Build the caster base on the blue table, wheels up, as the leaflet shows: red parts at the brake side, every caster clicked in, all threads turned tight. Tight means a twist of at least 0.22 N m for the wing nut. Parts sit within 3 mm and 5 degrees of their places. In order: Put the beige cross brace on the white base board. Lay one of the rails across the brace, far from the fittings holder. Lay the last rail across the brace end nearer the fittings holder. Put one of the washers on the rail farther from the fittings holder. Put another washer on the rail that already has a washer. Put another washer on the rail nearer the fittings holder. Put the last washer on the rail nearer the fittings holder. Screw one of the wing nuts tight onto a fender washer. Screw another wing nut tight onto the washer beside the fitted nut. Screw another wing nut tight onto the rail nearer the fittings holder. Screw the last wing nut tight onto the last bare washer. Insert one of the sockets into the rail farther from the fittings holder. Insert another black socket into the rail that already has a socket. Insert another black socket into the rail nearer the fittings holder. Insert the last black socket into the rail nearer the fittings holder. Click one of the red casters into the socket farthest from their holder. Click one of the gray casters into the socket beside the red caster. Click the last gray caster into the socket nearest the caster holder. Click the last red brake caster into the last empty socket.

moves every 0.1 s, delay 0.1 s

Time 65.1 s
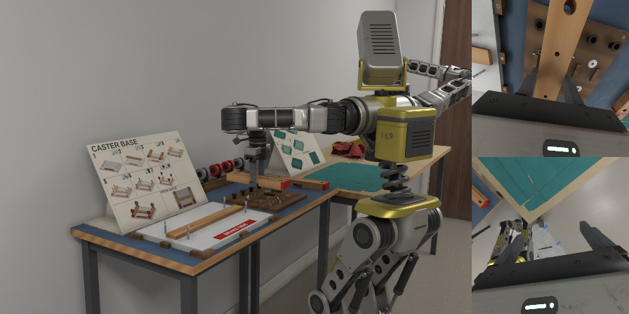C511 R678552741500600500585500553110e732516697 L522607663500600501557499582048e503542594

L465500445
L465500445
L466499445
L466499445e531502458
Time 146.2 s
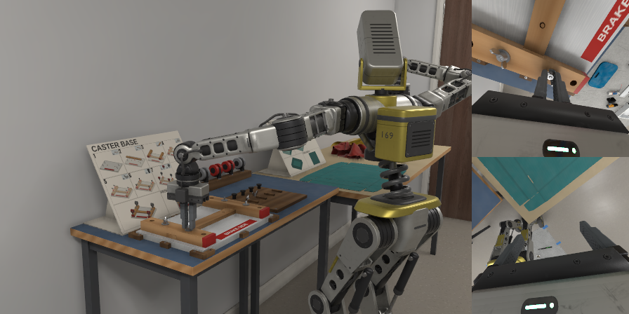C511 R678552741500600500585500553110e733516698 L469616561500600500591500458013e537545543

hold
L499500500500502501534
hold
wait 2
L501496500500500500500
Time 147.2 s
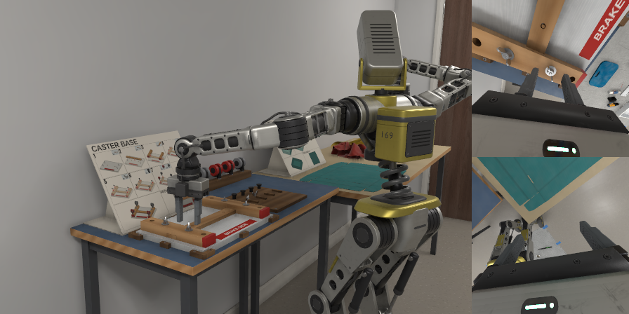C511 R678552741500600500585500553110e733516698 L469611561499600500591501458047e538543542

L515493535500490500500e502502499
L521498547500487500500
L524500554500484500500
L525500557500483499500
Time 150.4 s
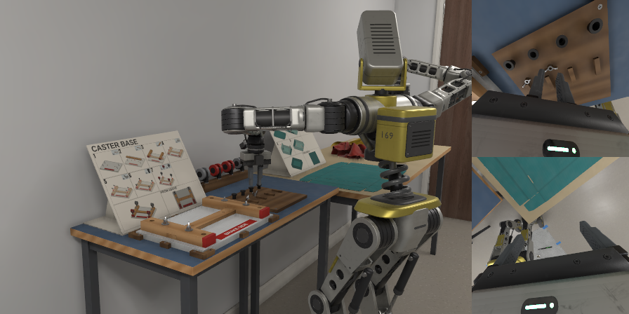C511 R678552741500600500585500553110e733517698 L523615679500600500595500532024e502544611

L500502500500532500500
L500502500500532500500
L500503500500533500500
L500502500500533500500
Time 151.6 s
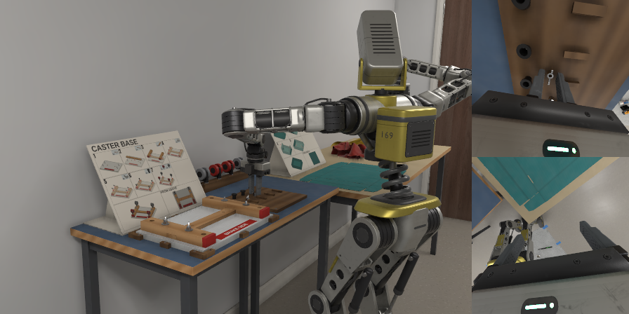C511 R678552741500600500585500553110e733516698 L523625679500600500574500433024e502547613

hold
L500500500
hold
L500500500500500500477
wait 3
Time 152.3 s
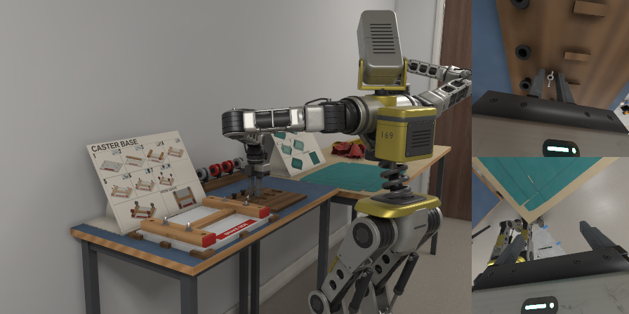C511 R678552741500600500585500553110e733516698 L523626679500600500574500433024e503548613

hold
hold
L500499500
L500493500e500494502
L500484500
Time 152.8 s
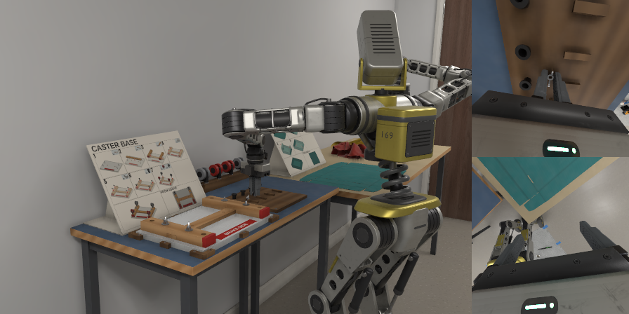C511 R678552741500600500585500553110e733516698 L523625679500600500574500433013e503548613

L497470497500498500500
L493460490499495500500
L486463478499490499500
L478474467500484499500
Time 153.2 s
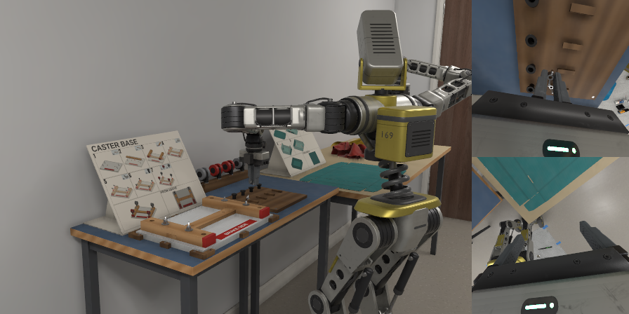C511 R678552741500600500585500553110e733516698 L521612676500600500577500436013e502542609

L472487459500481500500
L470496455499479500500
L469500454499479500500
L469501454500479500500
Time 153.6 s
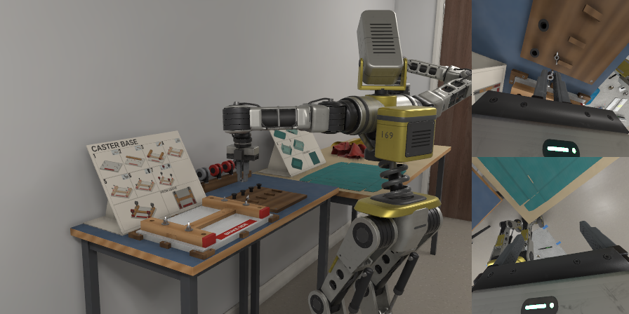C511 R678552741500600500585500553110e733516698 L510607660501600500591499458013e504541589

L470500456500479501500
L473500460499481501500
L479500469499486500500
L486500479500490500500
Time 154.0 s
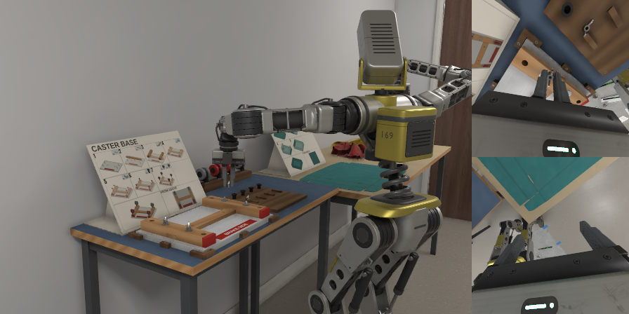C511 R678552741500600500585500553110e733516698 L496607640500600500599500490013e510542571

L493500490500495500500
hold
hold
hold
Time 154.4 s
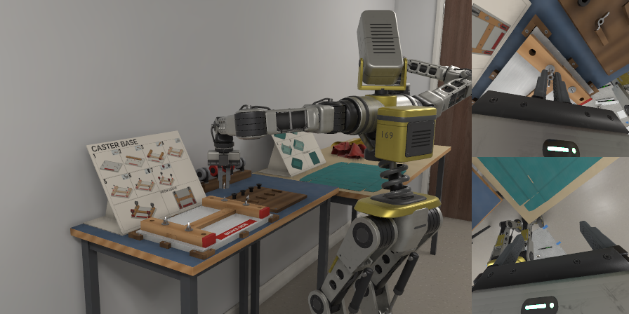C511 R678552741500600500585500553110e733516698 L493607636500600500600500496013e512542567

L501506497
L501512495
L500515495
L500515498
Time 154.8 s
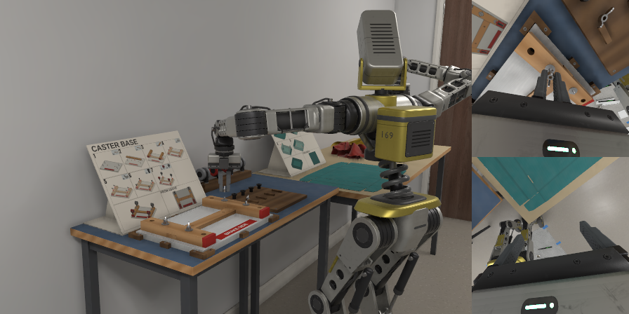C511 R678552741500600500585500553110e733516698 L494610635501600500600499496013e513542567

L500515499500504501500
L500513500500509501500
L500508500500519500500
L500502500500531500500
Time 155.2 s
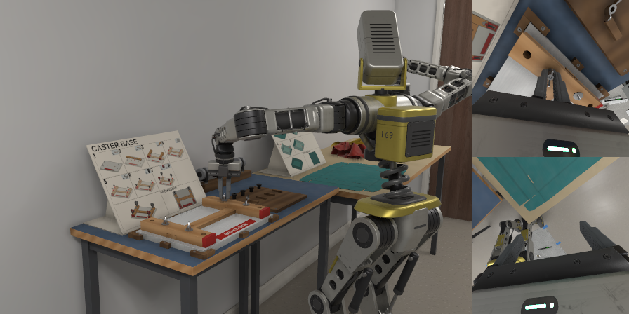C511 R678552741500600500585500553110e733516698 L494616634500600500599500486013e512542567

L500502500500543500500
L500502500499552500500
L500502500499556500500
L500502500500557500500
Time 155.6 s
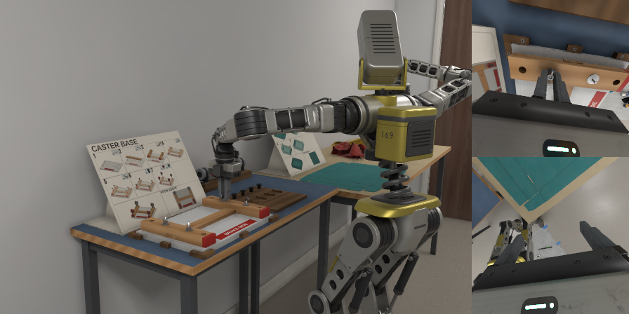C511 R678552741500600500585500553110e733516698 L494616635500600500570500428013e512542567

L500502500500557500500
L500502500500557500500
L500502500500554500500
L500502500500549500500
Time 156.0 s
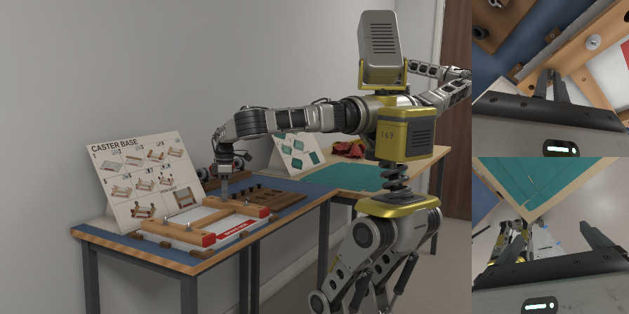C511 R678552741500600500585500553110e733516698 L494616635500600500494500400013e512542567

L500502500500537500500
L500502500500525500500
L500502500500513500500
hold
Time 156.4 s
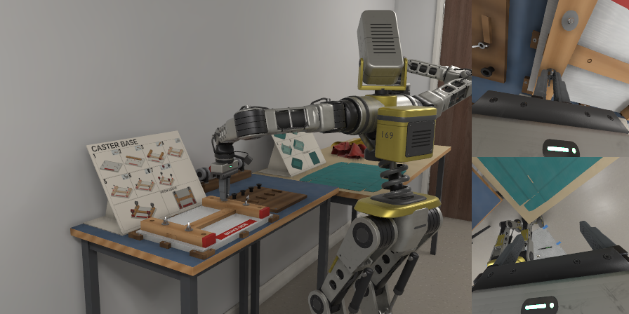C511 R678552741500600500585500553110e733516698 L494616635500600500450500413013e512542567

hold
L500500500
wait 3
L500500500500500500531
hold
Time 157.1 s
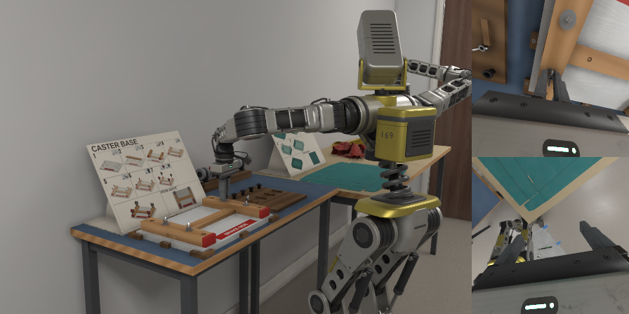C511 R678552741500600500585500553110e733516698 L494616635500600500447500415013e512542567

hold
hold
hold
L505498492500497500500
L511496482500492500500
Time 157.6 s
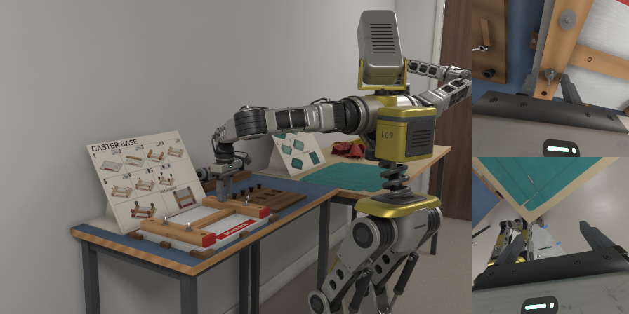C511 R678552741500600500585500553110e733516698 L494616635500600500447500415044e512542567

L506497474500490500500
L496499472500490500500
L487500482500490499500
L481500494499489500500
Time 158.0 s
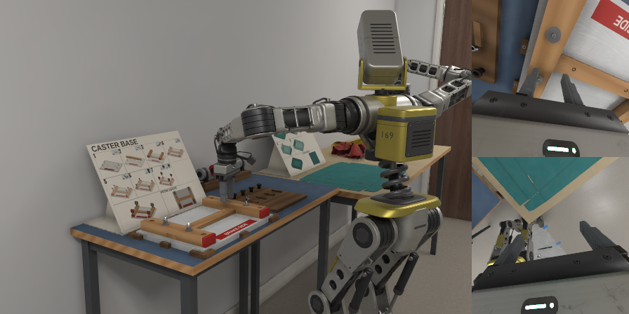C511 R678552741500600500585500553110e733516698 L495615625500600501458501409045e518540559

L479500505499490500500
L480501509500490500500
L489501516500489500500
L501500524500489501500
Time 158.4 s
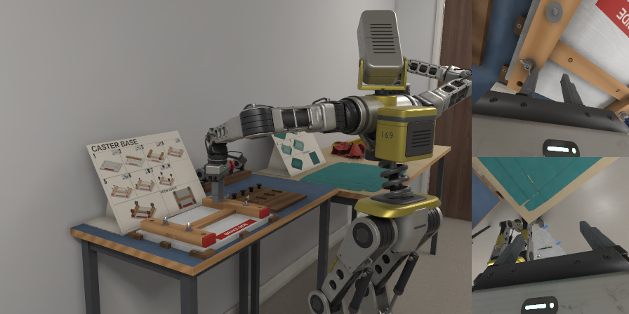C511 R678552741500600500585500553110e733516698 L487615625500600500472500404044e516540562

L514500521500490501500
L522500510501490500500
L526500500500490500500
L527500497500490500500
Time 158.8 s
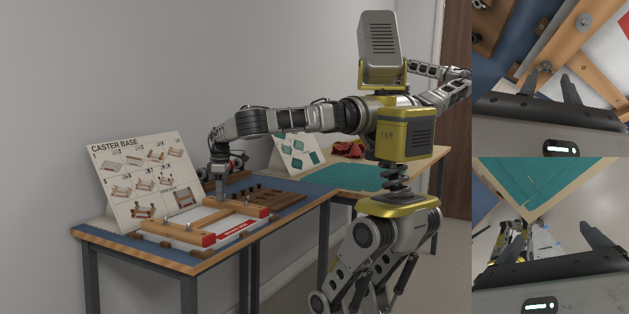C511 R677552741500600500585500553110e733516698 L491615632500600500488500401044e513541566

L520500487500490500500
L509500476500490499500
L496500477500490499500
L486500487500490500500
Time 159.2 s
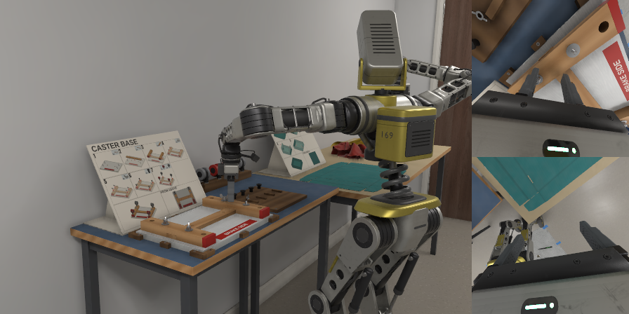C511 R678553741500600500585500553110e733516698 L499615627499600500503500400045e518539560

L479500495500490500500
L478500498500489500500
L482500509500489500500
L491500522500490500500
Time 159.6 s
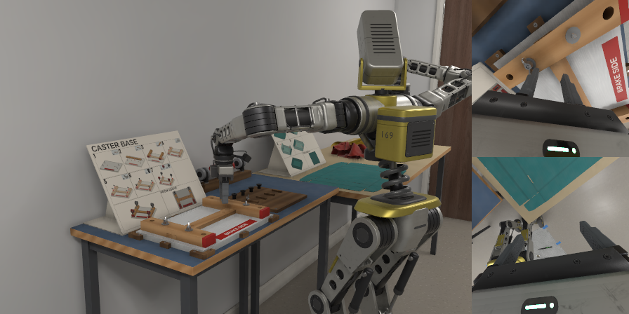C511 R678552741500600500585500553110e733516698 L492615623500600500519500402044e518539559

L503500525500490500500
L515500518500490501500
L523500512500490501500
L526500509500490500500
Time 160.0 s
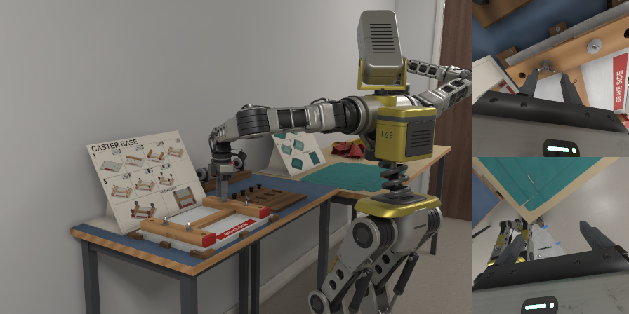C511 R677552741500600500585500553110e733516698 L493615631500600500534500406044e514541565

L524500498500490499500
L519501483500490499500e512497482
L507501478500490500500e513497481
L493500481500490500500e509499487
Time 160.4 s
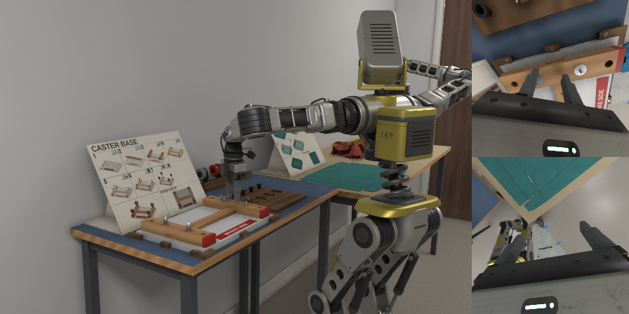C511 R678553741500600500585500553110e733517698 L502615631500600500548500412045e516540562

L483500486500490500500
L481500488500489500500
L480500500500489500500
L482500516500490500500
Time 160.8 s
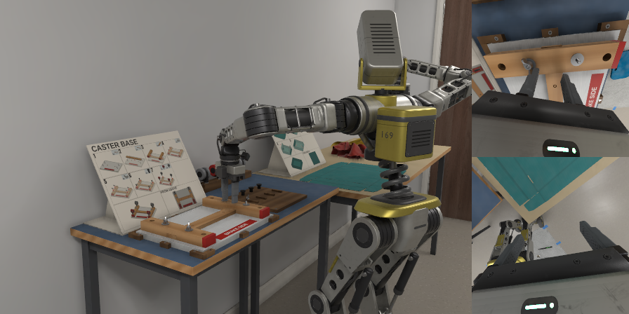C511 R678552741500600500585500553110e733516698 L498615624500600500559500419044e519540558

L492500524500490500500
L505500523500490501500
L515500521500490501500
L519500520500490500500
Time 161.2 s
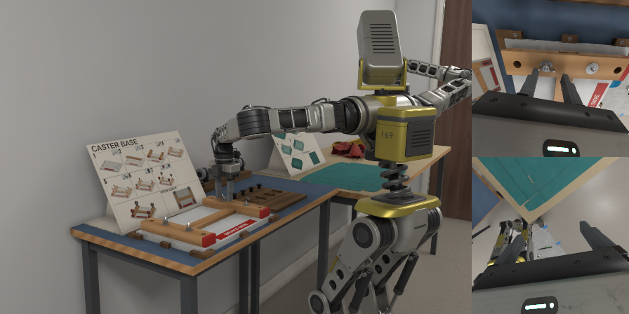C511 R677552741500600500585500553110e733516698 L493615630500600500571500430044e514541565

L523500509500490500500
L525500493500490500500
L516500482501490500500
L502501480500490499500
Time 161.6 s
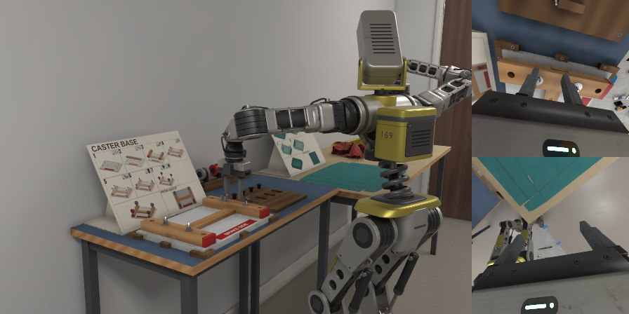C511 R677553741500600500585500553110e733516698 L503615635499600500582500443045e513541566

L492501480500490499500
L488501481500490500500
L482500491500489500500
L476500506500489500500
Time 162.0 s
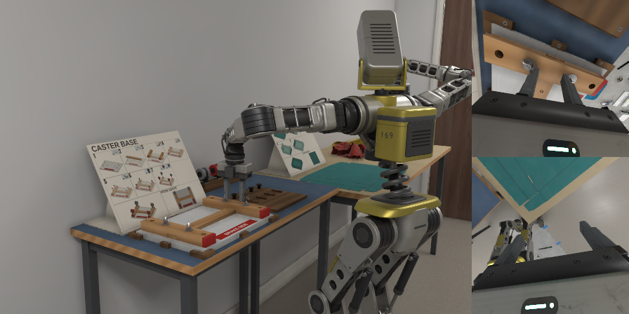C511 R678552741500600500585500553110e733516698 L502615627500600500590500456044e518539559

L482500517499490500500
L494500522500490501500
L499500519500493501500
L494501511
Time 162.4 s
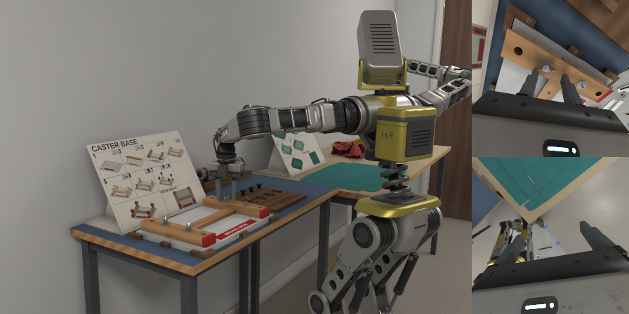C511 R678552741500600500585500553110e733516698 L496615631500600500596500471044e514541565

L493502504
hold
hold
hold
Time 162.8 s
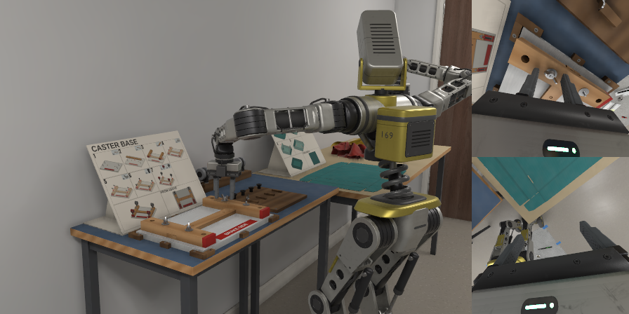C511 R678552741500600500585500553110e733516698 L494616634500600500596500473044e512542568

L500500500500500500460
L500500500500500500460
L500500500500500500461
hold
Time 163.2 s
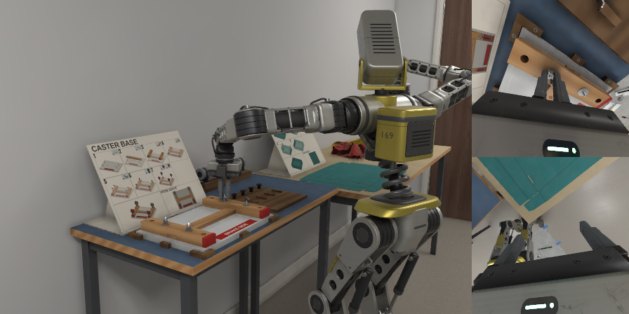C511 R678552741500600500585500553110e733516698 L494616634500600500596500473012e512542568

hold
L500500500500506500500
L500500500500513500500
L500500500500525500500
L500500500501535499500
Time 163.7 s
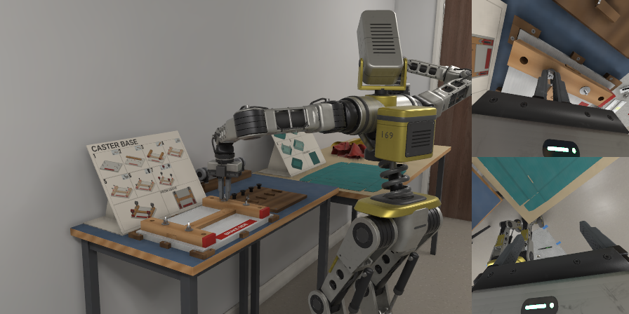C511 R678552741500600500585500553110e733516698 L494616634500600500593500464012e512542567

L500500500501542499500
L500500500500545500500
L501500500500542500500
L501500500500535500500
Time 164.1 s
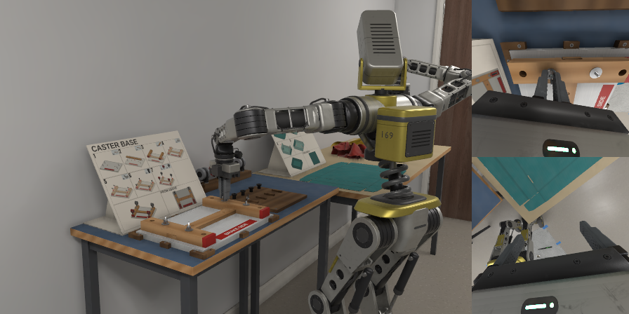C511 R678552741500600500585500553110e733516698 L494616634500600500559500419012e512542567

L501500500500525500500
L501500500500515500500
L501500500499509500500
L501500500499507499500
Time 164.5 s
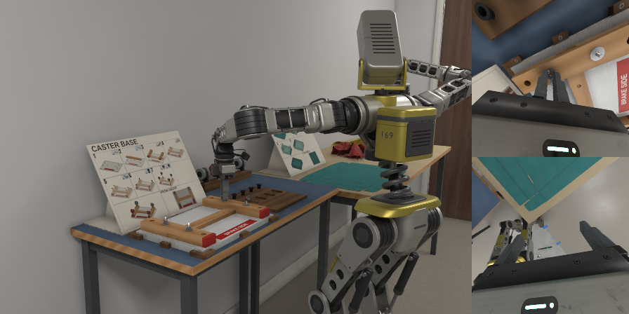C511 R678552741500600500585500553110e733516698 L494616634500600501526501404012e512541567

L501500500499507500500
L501500500500508500500
hold
hold
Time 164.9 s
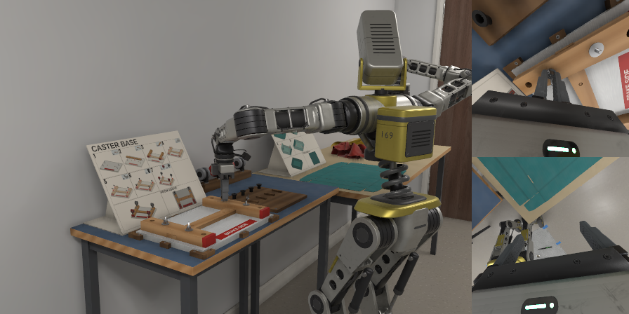C511 R678552741500600500585500553110e733516698 L494616634500600500519500402012e512541567

hold
hold
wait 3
L501500500500502499534
hold
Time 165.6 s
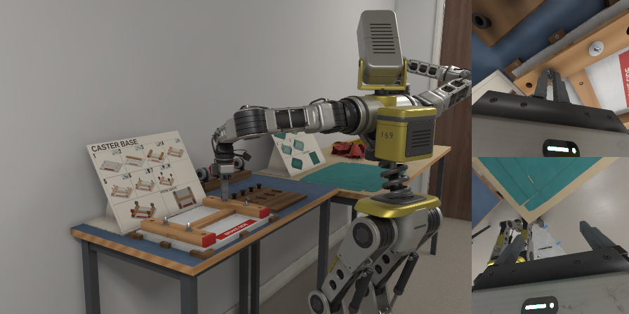C511 R678552741500600500585500553110e733516698 L494616634500600500517500402012e512541567

hold
hold
L499496500
L499486500500499501500
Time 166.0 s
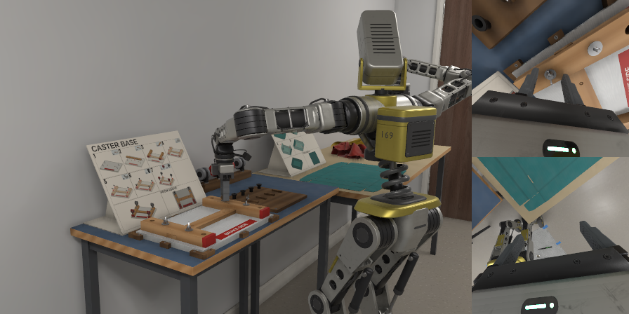C511 R678552741500600500585500553110e733516698 L494616634501600500516500401046e512541567

L500478501500496501500
L502479503500491500500
L504485506500483499500
L507493511500471500500
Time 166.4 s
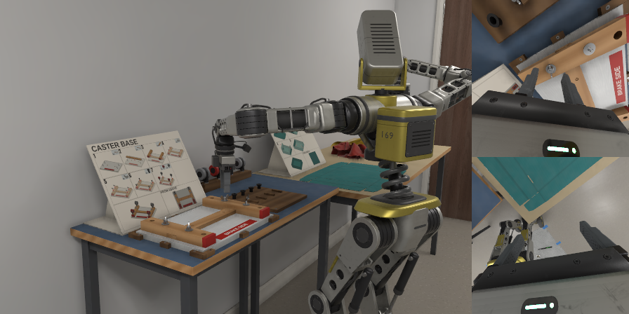C511 R678552741500600500585500553110e733516698 L494608635500600500525500403046e513541566

L510498515500462500500
L512500517500456500500
L513501518500452500500
L513501518500451500500
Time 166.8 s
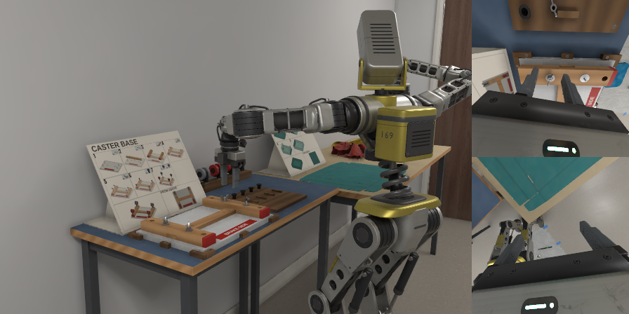C511 R678552741500600500585500553110e733516698 L499607642500600501575500433046e511542570

L513501518500451500500
L513502518500451499500
L513504518500452499500
L513506517500452500500
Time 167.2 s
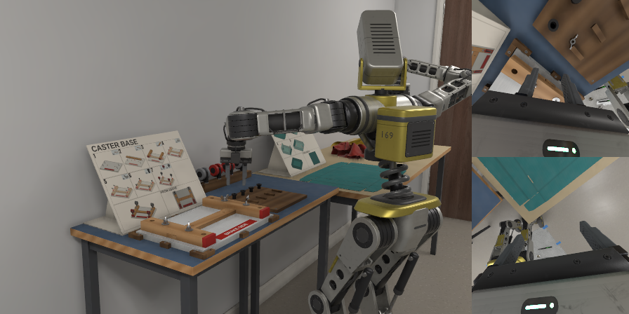C511 R678552741500600500585500553110e733516698 L505607649500600500600500500046e508544577

L513508517500452500500e493502517
L513509518500452500500
L512509518501452500500
L513510517501453500500
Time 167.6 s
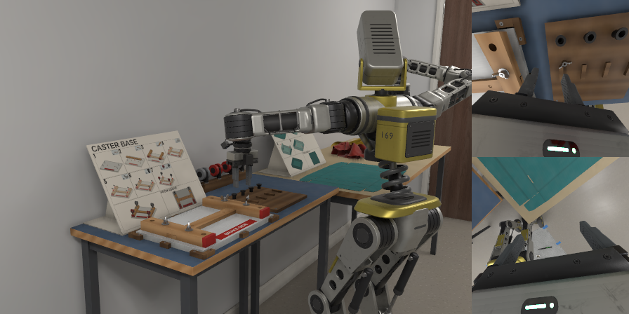C511 R678552741500600500585500553110e733517698 L510611657500600500576500565046e505546585

L511508515500458500500
L508506511500469500500
L505504507500480500500
L502502503500491500500
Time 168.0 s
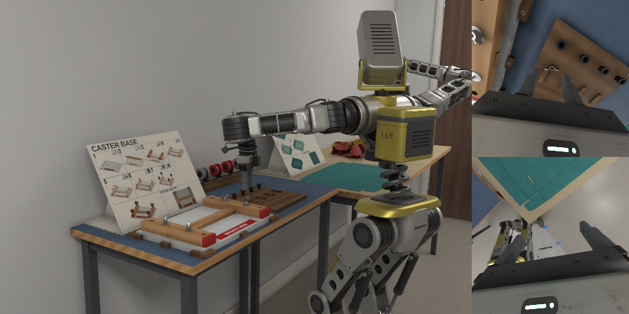C511 R678552741500600500585500553110e733517698 L515614663500600500531500595046e504549592

hold
hold
L500506500501499500500
L501512500
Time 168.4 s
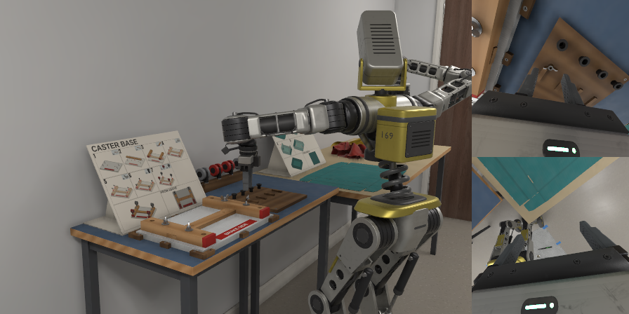C511 R678552741500600500585500553110e733517698 L515615663499600500526500596046e503549593

L501517500500498499500
L501518501500498499500
L500515500
L500510500
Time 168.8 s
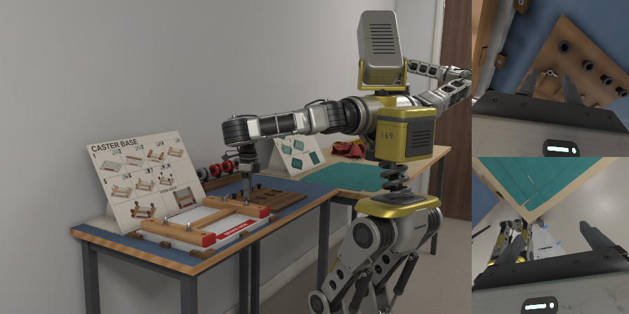C511 R678552741500600500585500553110e733517698 L515622663500600500524499597046e504551593

L500505500
hold
hold
hold
L500500500500500500460
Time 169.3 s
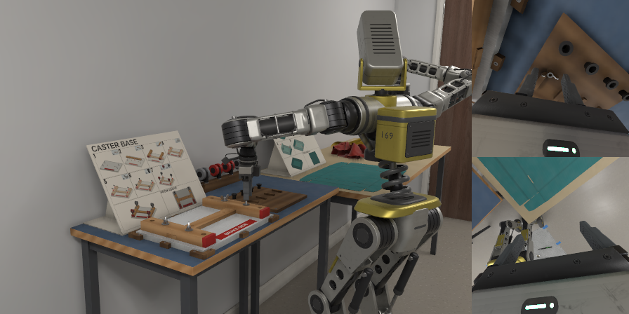C511 R678552741500600500585500553110e733517698 L515624663500600500524499597046e504552594

L500500500500500500460
L500500500500500500460
L500500500500500500490
L500496500500500500490
L500490500500500500490
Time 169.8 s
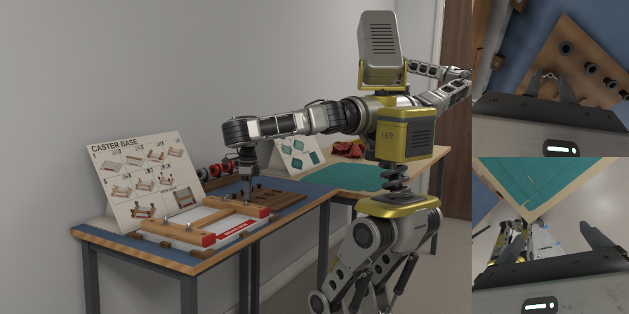C511 R678552741500600500585500553110e733517698 L515624663500600500524499597033e504552594

L499478497
L499466492
L498464481
L496473465
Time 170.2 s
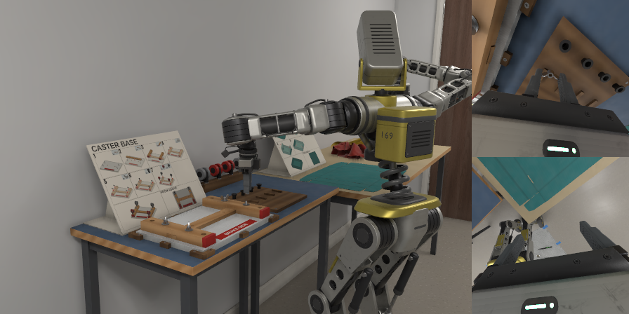C511 R678552741500600500585500553110e733517698 L515617662500600501524499597033e504549591

L495485453
L494494446
L494499444499500500500
L495500446
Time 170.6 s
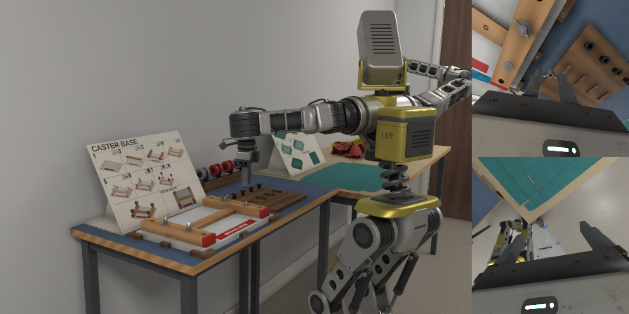C511 R678552741500600500585500553110e733517698 L513607643500600501524499597033e510542571

L496500455
L496500467e524491472
L497500481
L499500493
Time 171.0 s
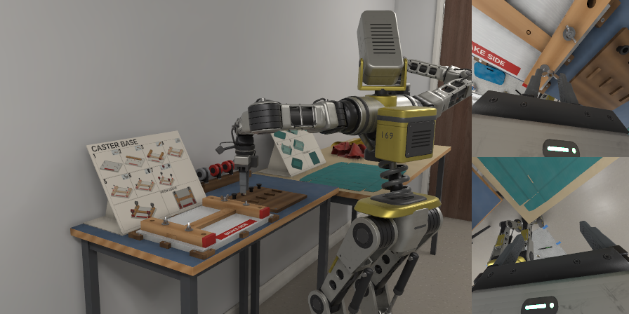C511 R678552741500600500585500553110e733517698 L511607625500600500524500597033e523536554

hold
hold
hold
L503509499
